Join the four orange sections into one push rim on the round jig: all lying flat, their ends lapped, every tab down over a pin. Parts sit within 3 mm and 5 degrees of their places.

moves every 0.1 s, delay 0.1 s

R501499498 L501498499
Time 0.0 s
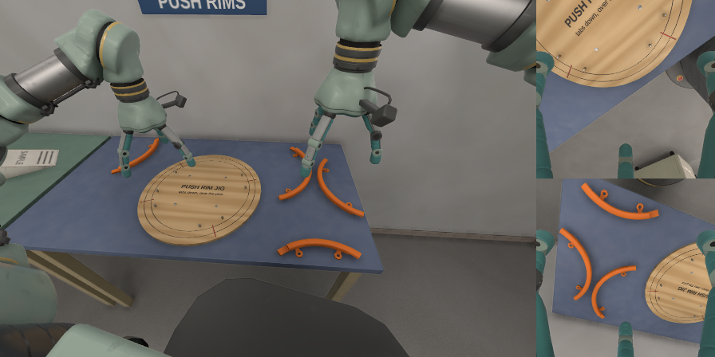C543 R532558330500600500404500527142t500418647i571541647m429541647e590514292 L435577351500600500597500474142t500582647i571459647m429459647e384542308

B500502499
B499509495
L500499498 B498518489
B497528483
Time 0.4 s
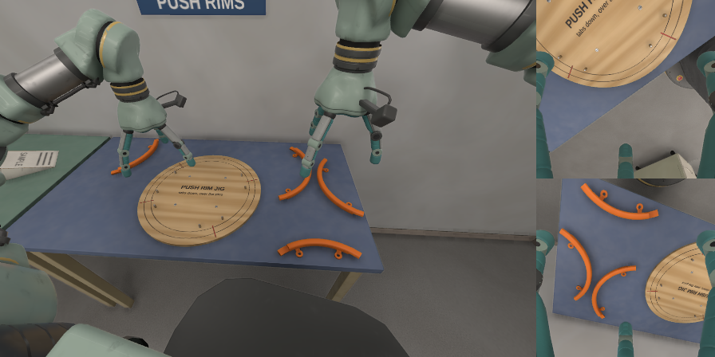C543 R532558330499600500404500527142t500418647i571541647m429541647e588514292 L434576351500600500597500474142t500582647i571459647m429459647e382542309

B496537479
B496545475
B495551470
B495557467
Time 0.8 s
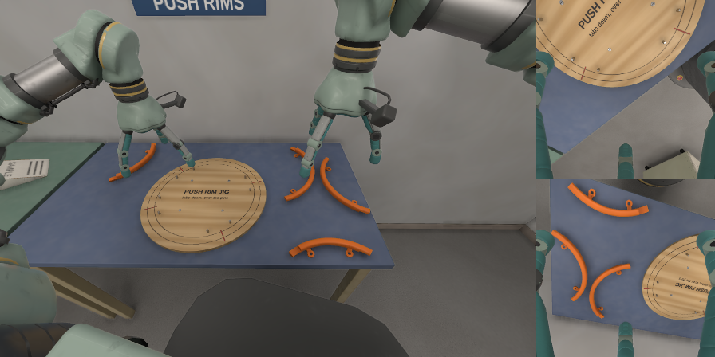C543 R532558330500600500404500527142t500418647i571541647m429541647e589514292 L434577351500600500597500474142t500582647i571459647m429459647e384542308

B494562464
B495565463
B495566461
B495566461
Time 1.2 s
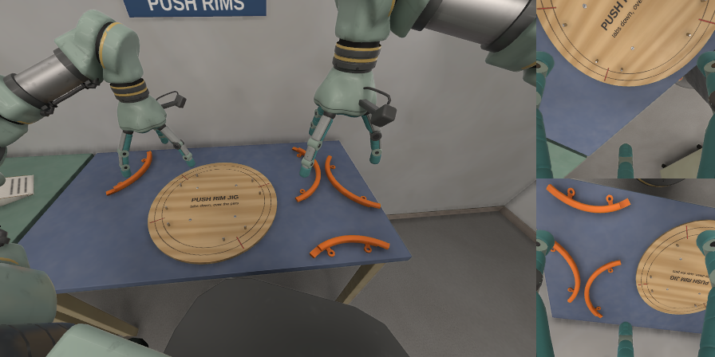C543 R532558330500600500404500527142t500418647i571541647m429541647e590514293 L435577351500600500597500474142t500582647i571459647m429459647e384542309

B494565462
B494563464
B495560466
B495554468
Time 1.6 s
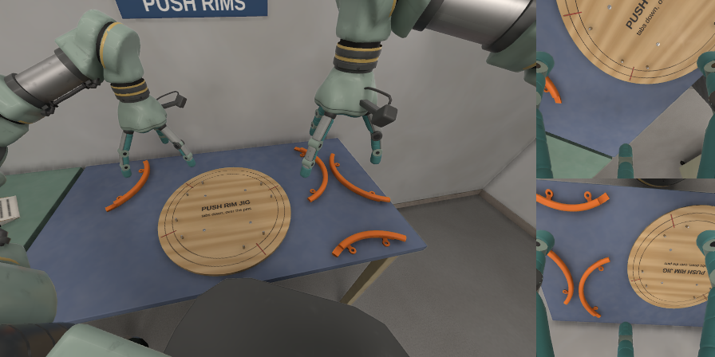C543 R533558330500600500404500527142t500418647i571541647m429541647e591514292 L435577351500600500597500474142t500582647i571459647m429459647e385542309

B496548472
B496540476
B497532481
B497522487
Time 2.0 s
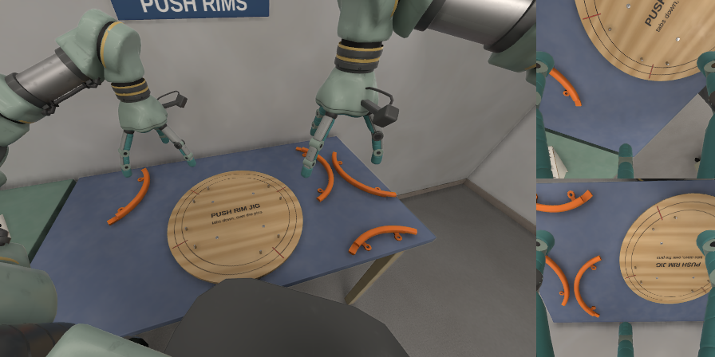C543 R533558330500600499404500527142t500418647i571541647m429541647e593514292 L435577351500600500597500474142t500582647i571459647m429459647e387542307

B499513492
hold
hold
hold
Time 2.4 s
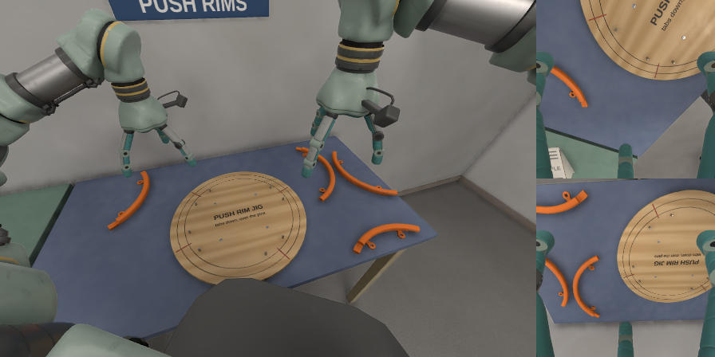C543 R533558330500600500404500527142t500418647i571541647m429541647e591514292 L435577351500600500597500474142t500582647i571459647m429459647e385542309

hold
hold
hold
hold
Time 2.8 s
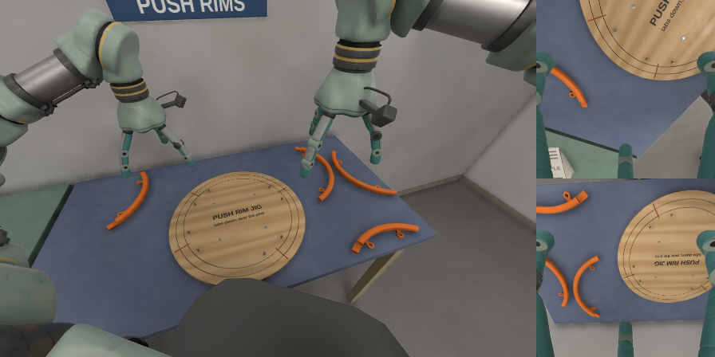C543 R532558330500600500404500527142t500418647i571541647m429541647e590514292 L434577351500600500597500474142t500582647i571459647m429459647e384542308

hold
hold
hold
hold
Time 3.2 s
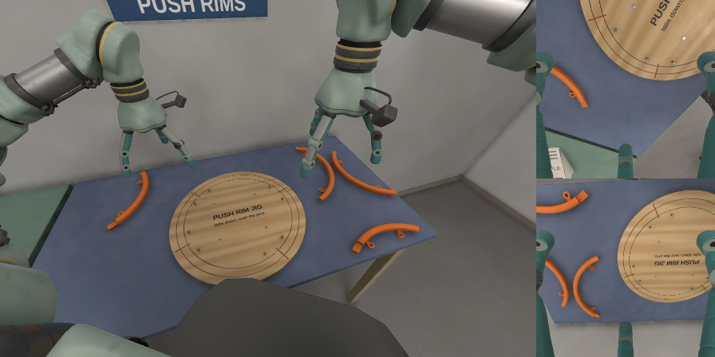C543 R533558330500600500404500527142t500418647i571541647m429541647e590514292 L435577351500600500597500474142t500582647i571459647m429459647e384542308

hold
R506500498500498500500t500507500i494497500m506497500 L497501500t500493500i494503500m506503500
R513502497500495500500t500512500i490494500m510494500 L494504502500499500500t500488500i489506500m511506500
R524504496500490500500t500511500i490494500m510494500 L488508504500498500500t500489500i490506500m510506500
R533506495500486500500t500509499i491495499m509495499 L484511506500497500500t500491500i491506500m509506500
